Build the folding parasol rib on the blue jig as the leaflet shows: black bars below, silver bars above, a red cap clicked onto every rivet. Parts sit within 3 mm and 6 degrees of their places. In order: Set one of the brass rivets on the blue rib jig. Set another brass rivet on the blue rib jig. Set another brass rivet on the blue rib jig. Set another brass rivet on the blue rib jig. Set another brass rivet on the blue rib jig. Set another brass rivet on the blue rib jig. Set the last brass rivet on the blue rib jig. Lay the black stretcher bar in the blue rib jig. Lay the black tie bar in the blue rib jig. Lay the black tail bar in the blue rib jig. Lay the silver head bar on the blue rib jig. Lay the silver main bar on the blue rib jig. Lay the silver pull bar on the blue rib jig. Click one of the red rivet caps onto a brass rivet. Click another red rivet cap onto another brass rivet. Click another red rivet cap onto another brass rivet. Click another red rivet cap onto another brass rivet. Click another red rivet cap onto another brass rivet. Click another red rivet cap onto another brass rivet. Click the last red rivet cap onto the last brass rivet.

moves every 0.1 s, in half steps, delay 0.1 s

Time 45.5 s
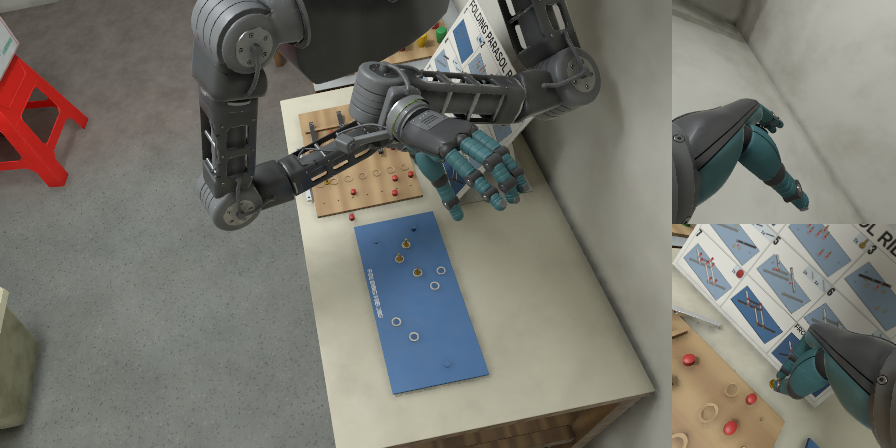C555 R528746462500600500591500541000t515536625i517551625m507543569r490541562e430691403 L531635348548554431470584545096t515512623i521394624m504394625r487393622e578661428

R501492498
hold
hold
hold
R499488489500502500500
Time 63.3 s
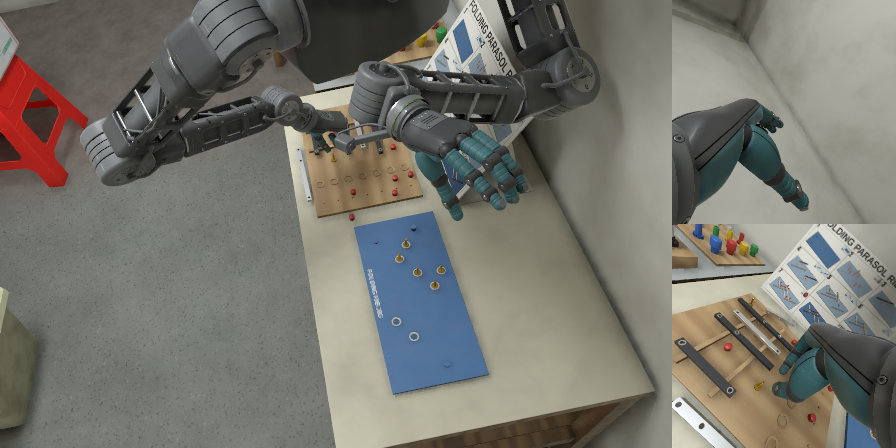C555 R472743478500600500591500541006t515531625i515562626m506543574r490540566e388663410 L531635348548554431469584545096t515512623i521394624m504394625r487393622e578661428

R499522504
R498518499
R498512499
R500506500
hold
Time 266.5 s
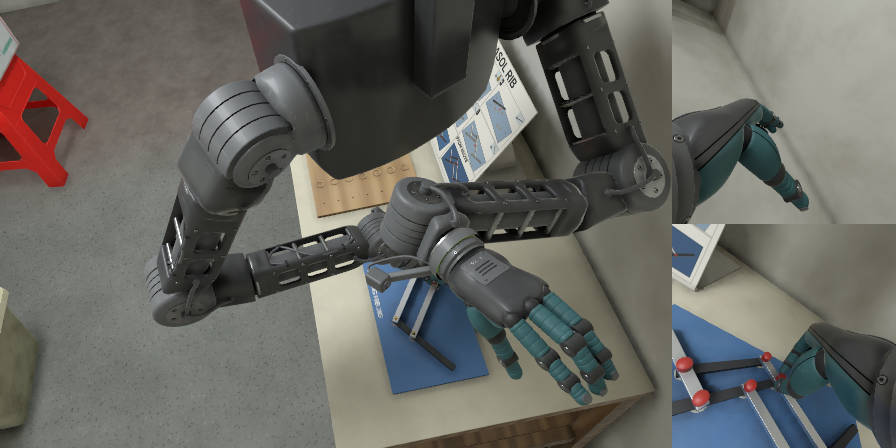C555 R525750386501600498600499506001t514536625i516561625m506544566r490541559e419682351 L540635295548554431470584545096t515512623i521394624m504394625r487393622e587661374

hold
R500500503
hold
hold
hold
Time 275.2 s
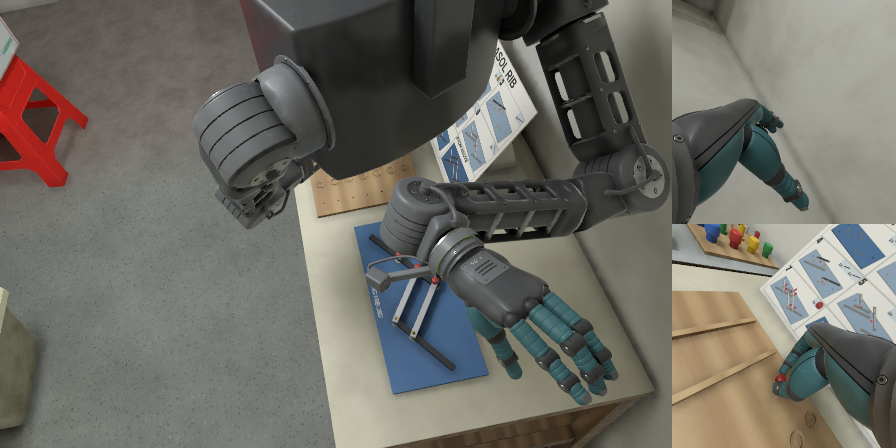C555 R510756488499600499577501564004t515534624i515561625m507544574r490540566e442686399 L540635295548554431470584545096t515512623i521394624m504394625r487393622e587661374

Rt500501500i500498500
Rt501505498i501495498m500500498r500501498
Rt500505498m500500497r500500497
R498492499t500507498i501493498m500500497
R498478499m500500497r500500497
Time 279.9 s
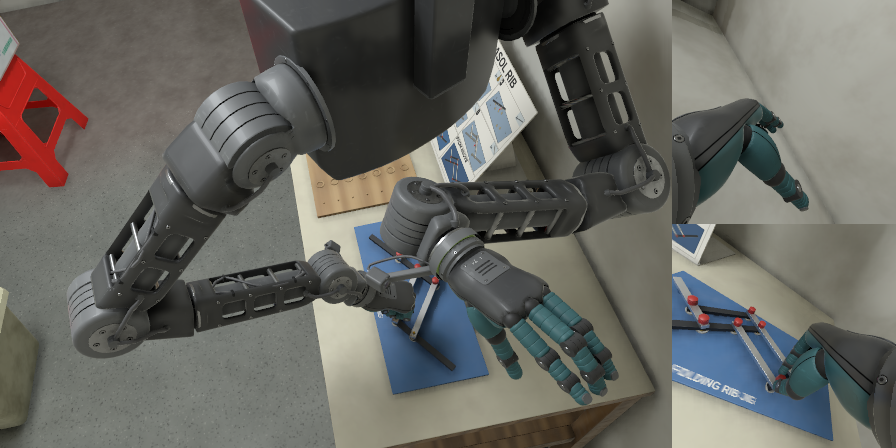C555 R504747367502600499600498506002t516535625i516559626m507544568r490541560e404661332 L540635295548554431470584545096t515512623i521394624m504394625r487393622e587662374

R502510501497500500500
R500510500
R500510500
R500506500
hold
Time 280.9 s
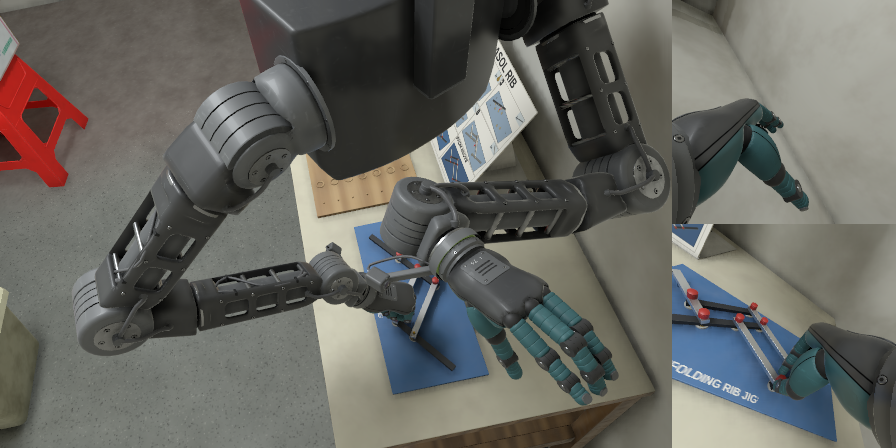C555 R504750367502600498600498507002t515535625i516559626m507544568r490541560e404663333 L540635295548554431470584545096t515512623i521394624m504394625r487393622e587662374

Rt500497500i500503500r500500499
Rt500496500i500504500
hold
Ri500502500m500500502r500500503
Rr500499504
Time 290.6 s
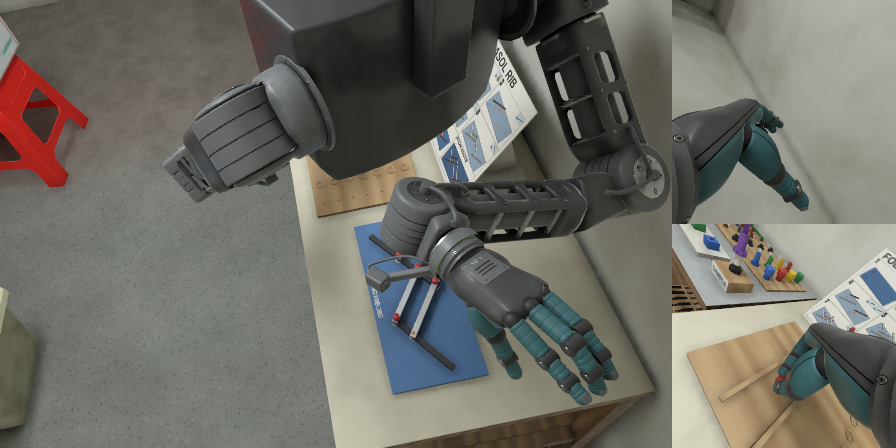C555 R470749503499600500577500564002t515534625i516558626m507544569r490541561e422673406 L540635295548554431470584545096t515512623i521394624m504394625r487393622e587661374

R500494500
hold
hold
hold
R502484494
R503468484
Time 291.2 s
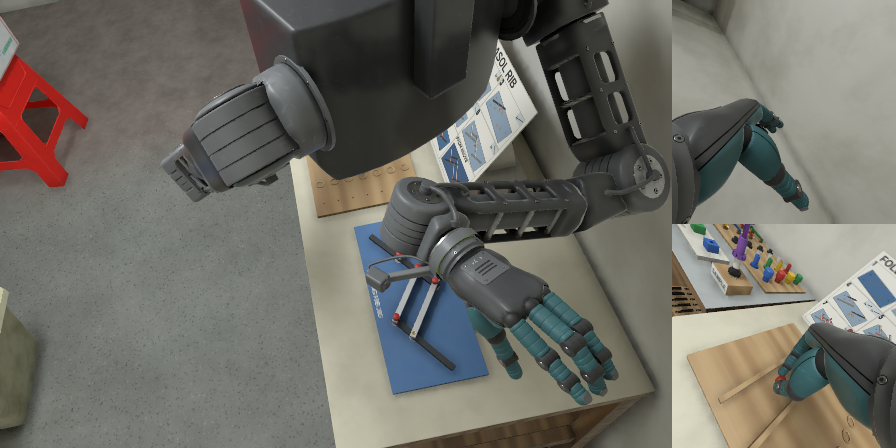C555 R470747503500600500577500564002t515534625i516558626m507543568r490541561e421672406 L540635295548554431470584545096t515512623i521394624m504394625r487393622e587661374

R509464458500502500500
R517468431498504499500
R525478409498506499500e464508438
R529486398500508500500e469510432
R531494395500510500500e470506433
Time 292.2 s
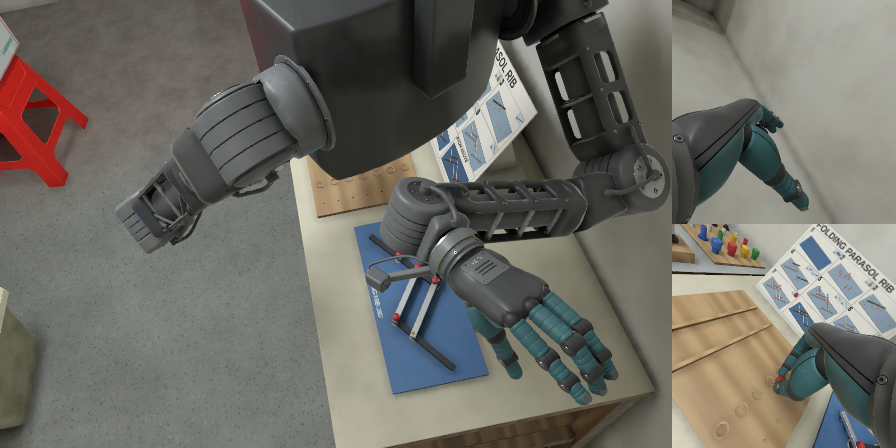C555 R483738461500600500586500551002t515534624i516558626m507544568r490541560e406672379 L540635295548554431470584545096t515512623i521394624m504394625r487393622e587661374

R530502397498522499500i501494498
R530502394498526499500t501507498r500500501e487492450
R528500396498526499500
R530500394498524499500
R530500397500524497500
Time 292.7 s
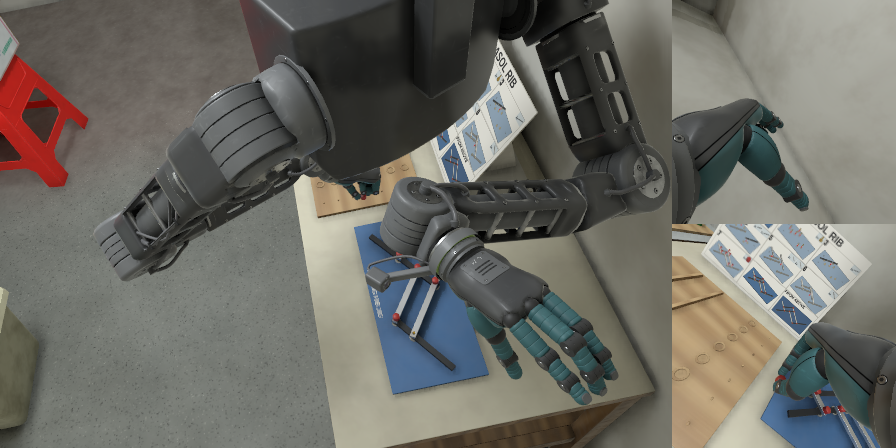C555 R491738433501600500595499531002t515534625i516558626m507543568r490541560e402670365 L540635295548554431470584545096t515512623i521394624m504394625r487393622e587661374

R530502397500526497500
R528502396498526499500
R528500396498524499500
R530500394500522500500e505496454
R530500397500520500500e509496452
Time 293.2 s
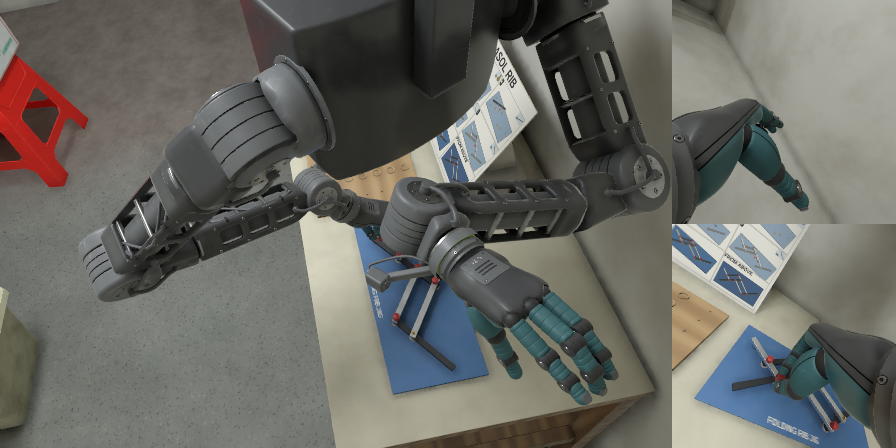C555 R499738405502600499600498509001t515535625i516559626m507543568r490541561e400667354 L540635295548554431470584545096t515512623i521394624m504394625r487393622e587661374

R531502395497518500500e509496455
R528504396498516499500
R528506396498514499500
R527508400500512500500
R526512414500510500500
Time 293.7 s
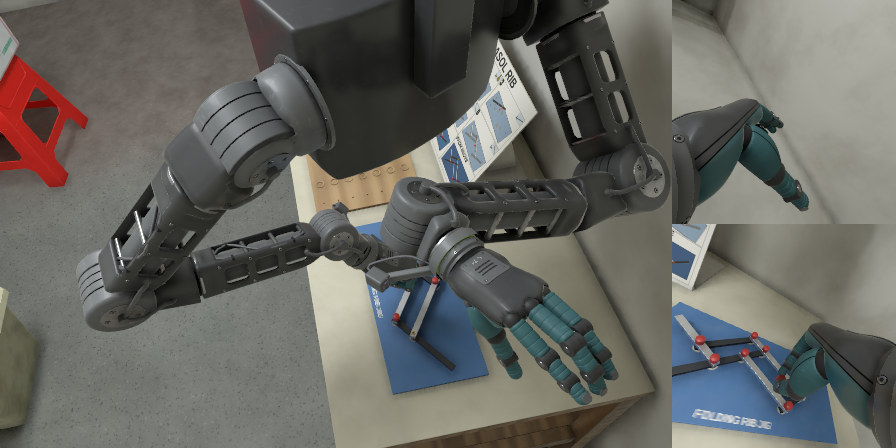C555 R507739376503600499600497492001t515535625i516559626m507543568r490541561e403665342 L540635295548554431470584545096t515512623i521394624m504394625r487393622e587661374

R521516429498508499500
R513522451
R509524468500502500500
R505524485500502500500
R501520496
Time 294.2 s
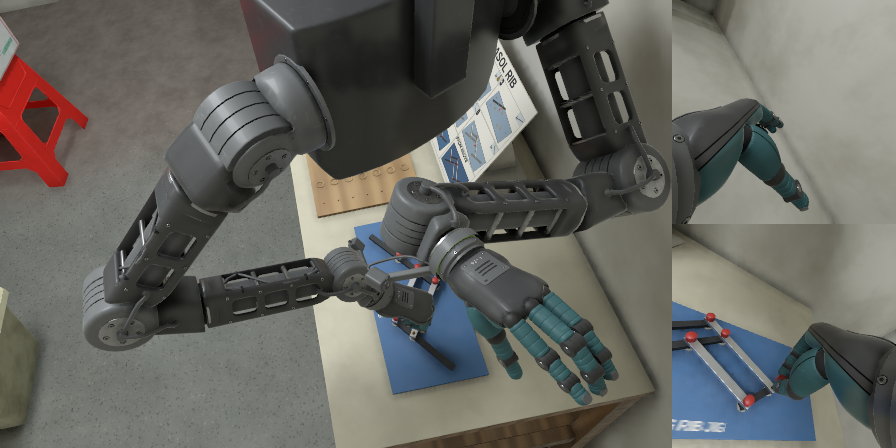C555 R513743359503600498599497486001t515535625i516559626m507543568r490541561e406665336 L540635295548554431470584545096t515512623i521394624m504394625r487393622e587661374

R500516500
R500512500
hold
hold
hold
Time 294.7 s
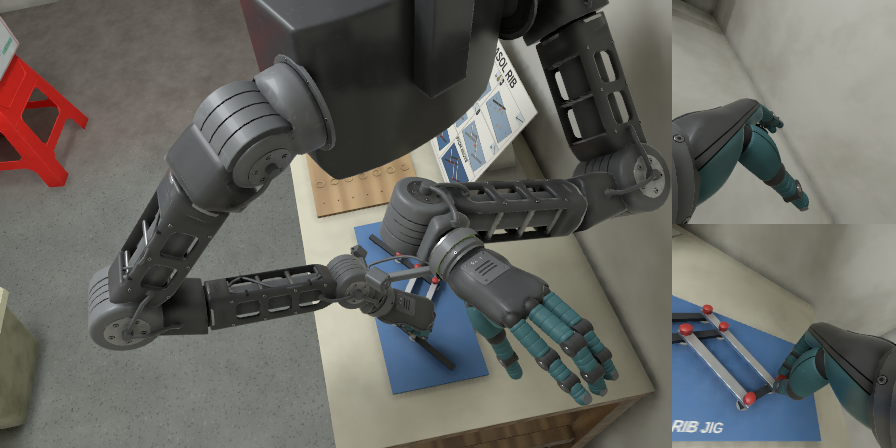C555 R513747358503600498599497486001t515535625i516559626m507543568r490541561e407667337 L540635295548554431470584545096t515512623i521394624m504394625r487393622e587661374

R500504500
R500508500
R500512500
R500512500
R500508500
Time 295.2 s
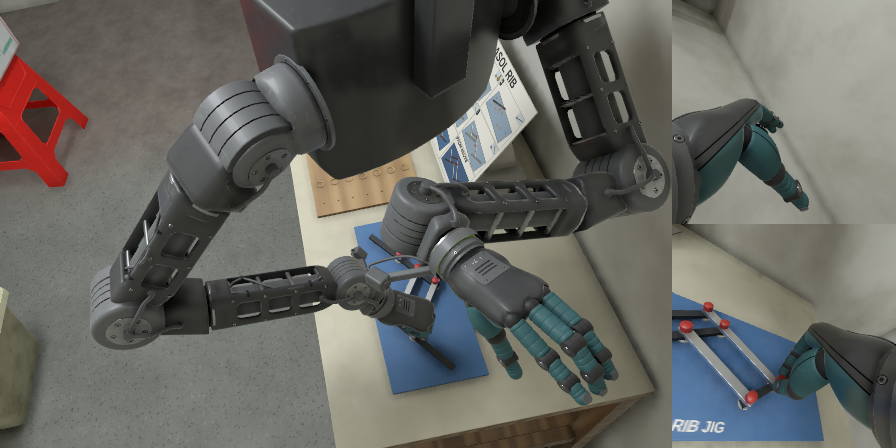C555 R513749358503600498599497486001t515535625i516559626m507543568r490541561e407667337 L540635295548554431470584545096t515512623i521394624m504394625r487393622e587661374

R500506500
Rt500506498
hold
hold
Rt500503499i500497499
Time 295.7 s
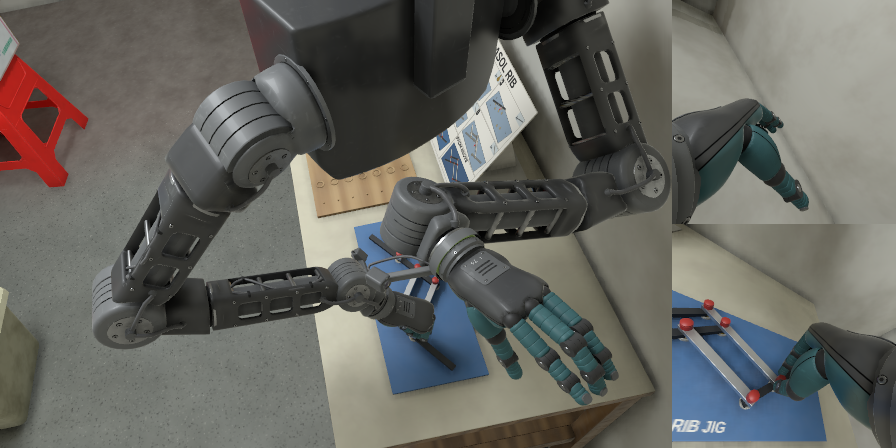C555 R513750358503600498599497486002t515535624i516558626m507543568r490541561e407668337 L540635295548554431470584545096t515512623i521394624m504394625r487393622e587661374

Rt501500500i500501500
Rt500498500i500502500
Rt500496500i499504500
Rt500496500i499504500
Ri499504500m500500501
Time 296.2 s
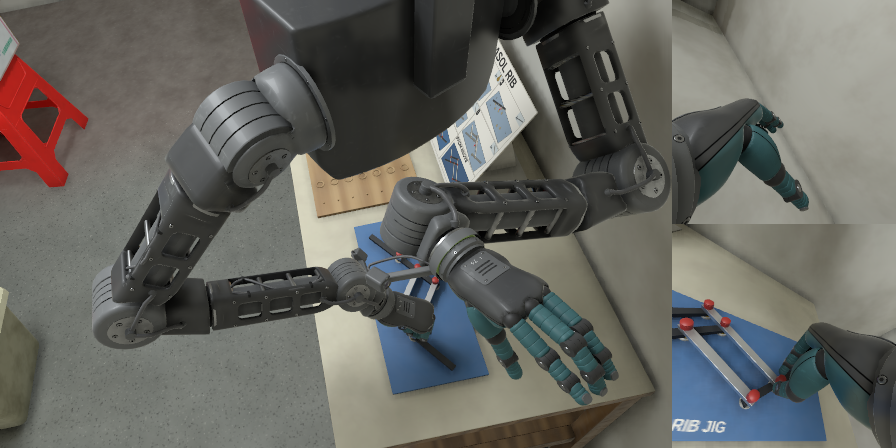C555 R513750358503600498599497486006t515532624i515561626m507543568r490541561e407668337 L540635295548554431470584545096t515512623i521394624m504394625r487393622e587661374

Rt500499500i500502499m500500502r500499503
Rt500501500i500500499m500500505r500499504
R500496500m499500505r500499504
R500488500m499499503
R500482500502500501500t500505500i501495500m499500502r500500502
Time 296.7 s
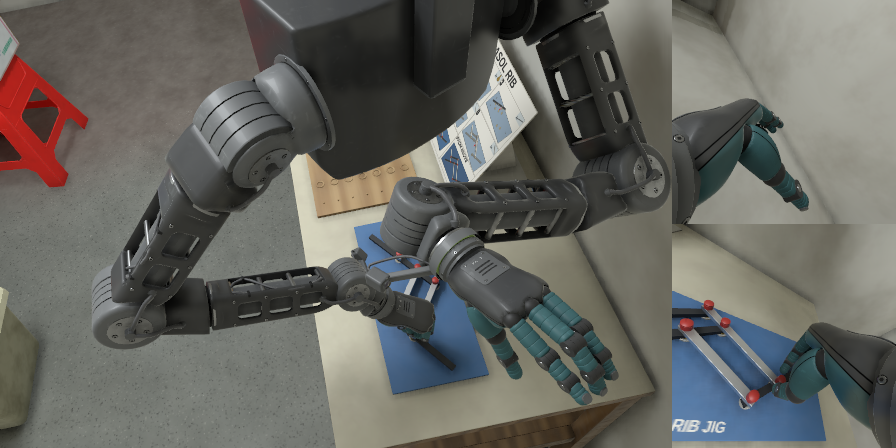C555 R513749358503600498599497486008t515531625i515564625m506543573r490540565e407668337 L540635295548554431470584545096t515512623i521394624m504394625r487393622e587661374

R503482500503500505500t500505500
R503488500503500505500t500505500i500495500m500501501
Rt500505500i500495500
Rt500505500i500495500
Rt500505500i501495500
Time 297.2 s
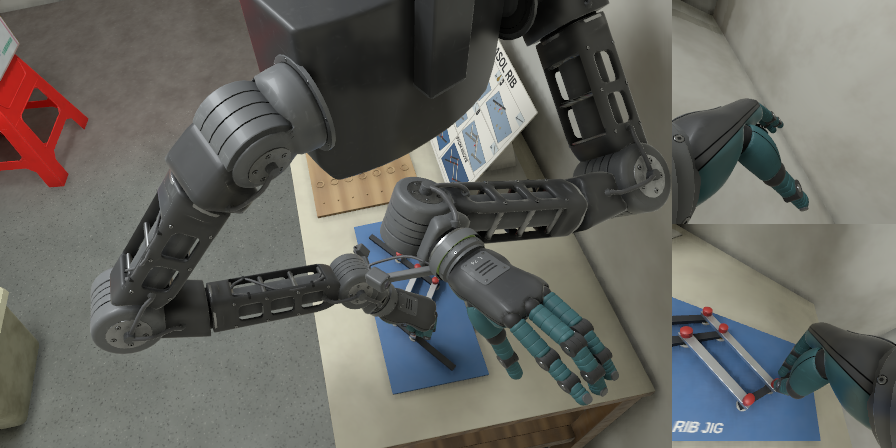C555 R513746358500600500599500485000t515537625i516557626m506544574r490540566e407667336 L540635295548554431470584545096t515512623i521394624m504394625r487393622e587661374

Rt500505500i501495500
Rt500504499i501496499r500500499
Rt500509497i501491497m500500498r500500497
R498502499t500508497m500500497
R500504497t500505498i500495498m500500497r500500497
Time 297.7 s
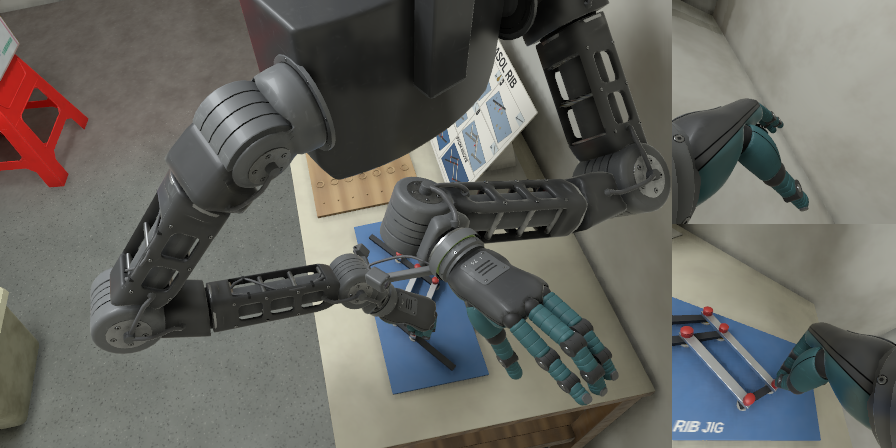C555 R513746358500600500599500485000t515542624i516553626m506544573r490540564e407667336 L540635295548554431470584545096t515512623i521394624m504394625r487393622e587661374

R500506497m500500497r500500497
R500506497i501495499m500500497
R498506499i501496499r500501498
R497508500
R496512502t501506498i501493498
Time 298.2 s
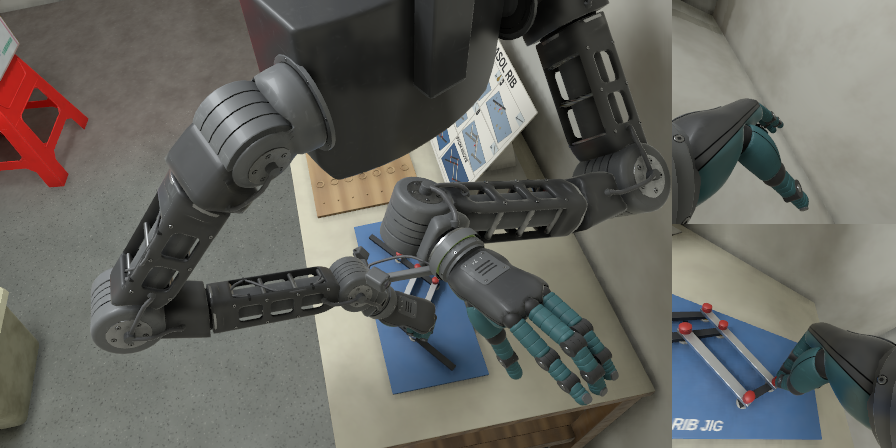C555 R513748358500600500599500485000t515541624i517552626m506544569r490541561e408667336 L540635295548554431470584545096t515512623i521394624m504394625r487393622e587661374

R494516500t501507499i501495499
R492518501t501508498i501494498m500500501r500500501
R490522499t501512497i501491497m500500499r500500499
R492522501t501509498i501493498
R490522502t501505499i500497499m500500501r500500501
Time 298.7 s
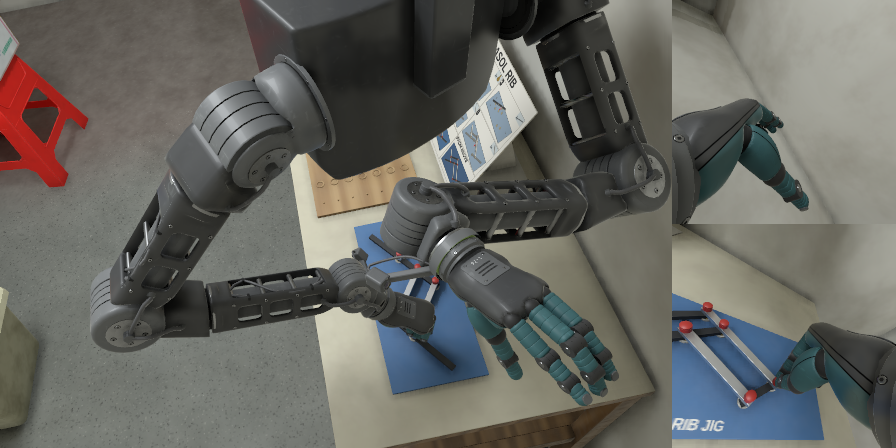C555 R513749358501600500599499486000t514541625i517551625m506544568r490541560e407667336 L540635295548554431470584545096t515512623i521394624m504394625r487393622e587661374

R492524501t502508498i501494498
R492524501
hold
Rt502506498i501495498m500500501r500499501
hold
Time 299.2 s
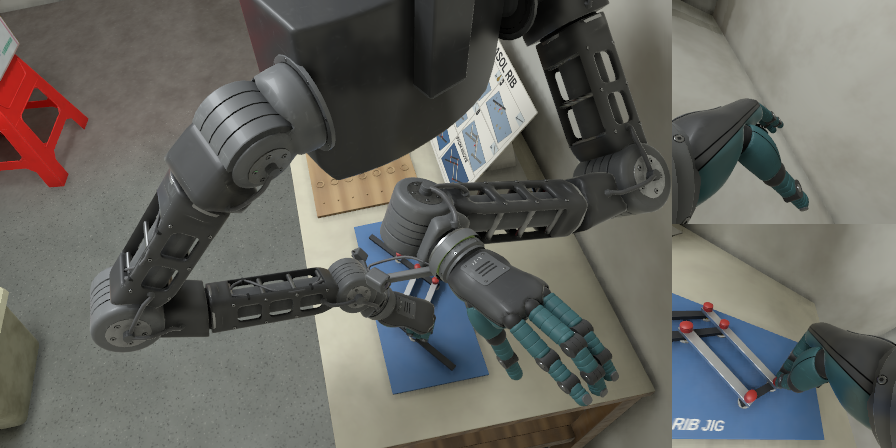C555 R513749358501600500599499486000t514541625i517551625m506544570r490541562e407667336 L540635295548554431470584545096t515512623i521394624m504394625r487393622e587661374

R493518499t501502499i500499500m500500502r500500502
R496510499m500500502r500500502
R498502499t501507498i500496499m500500502r500500502
R500494500t504532485i506470484m500500498r500500498e503498490
R501486498t504528487i505473486r500500498
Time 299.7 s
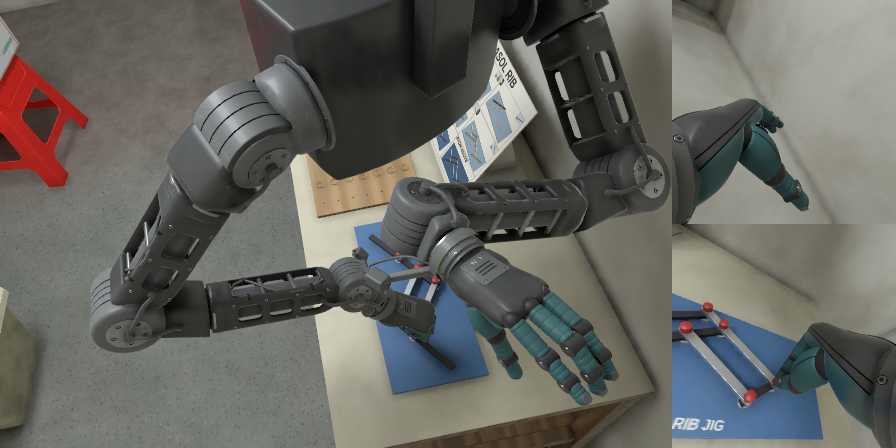C555 R513748358500600500599500485000t514541625i517552626m506544572r490540564e407667336 L540635295548554431470584545096t515512623i521394624m504394625r487393622e587661374

R503480500t503511495i502489495m500500499r500500499
R501478498t503493500i499508500m500500503r500500503
R500482500t503486501i498513500m500500504r500500504
R500478500t502488501
R500470500t501480500i499519500
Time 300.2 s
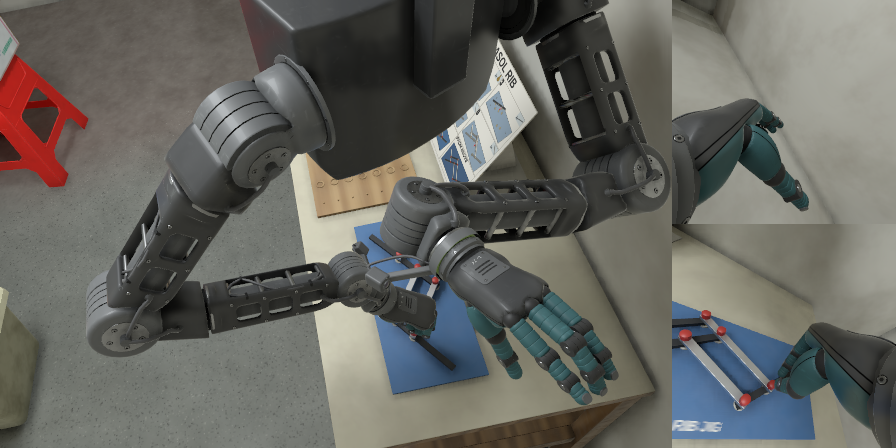C555 R513743358500600500599500485002t515535624i516559625m506544574r490541565e407666334 L540635295548554431470584545096t515512623i521394624m504394625r487393622e587661374

R497452500t500474500i499526500
R493434499t500466500i499534500
R483432501t500470499i500529499
R477448502
R485474503t500490498i501509498
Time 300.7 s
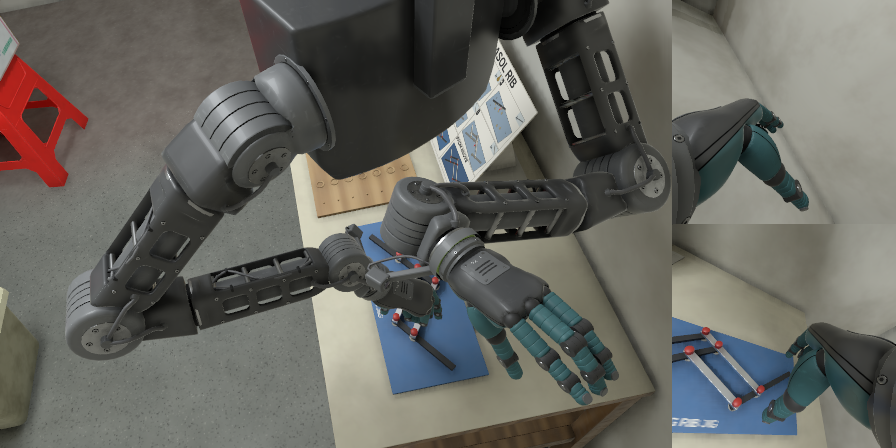C555 R510728358500600500599500485063t515494625i515600625m506544574r490541566e404660331 L540635295548554431470584545096t515512623i521394624m504394625r487393622e587661374

hold
hold
hold
hold
hold
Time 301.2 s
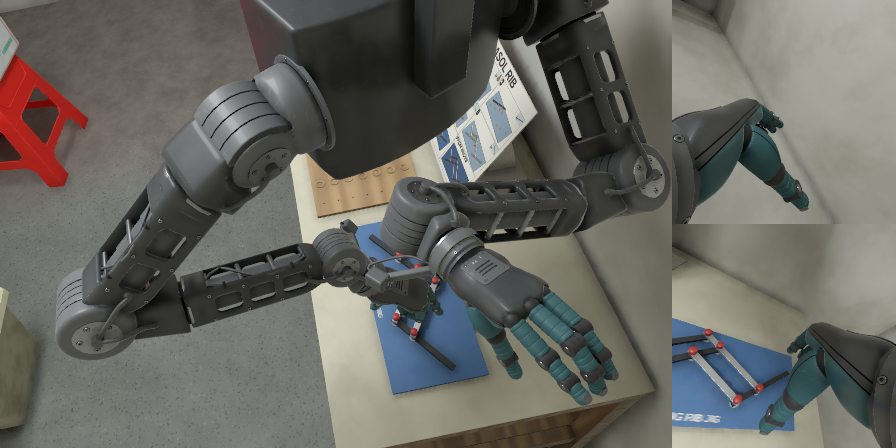C555 R509726358500600500599500485072t515488623i515606624m506544574r490541566e402657330 L540635295548554431470584545096t515512623i521394624m504394625r487393622e587661374

hold
hold
hold
hold
hold
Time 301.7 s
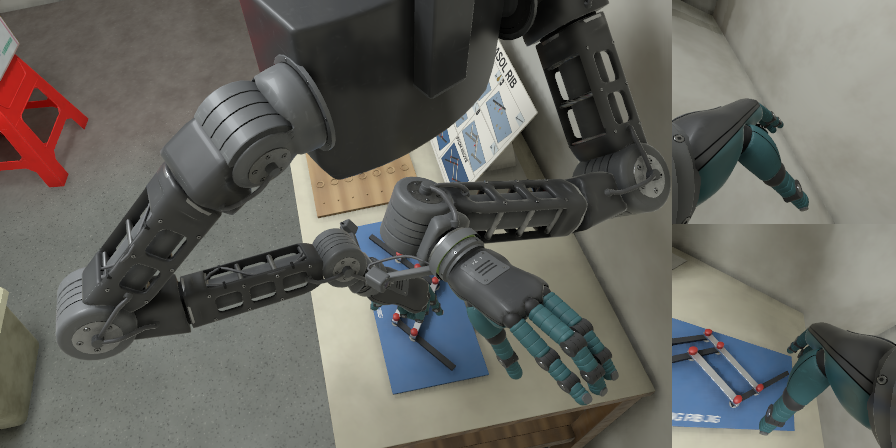C555 R509727358500600500599500485072t515488623i515606624m506544574r490541566e402657330 L540635295548554431470584545096t515512623i521394624m504394625r487393622e587661374

done
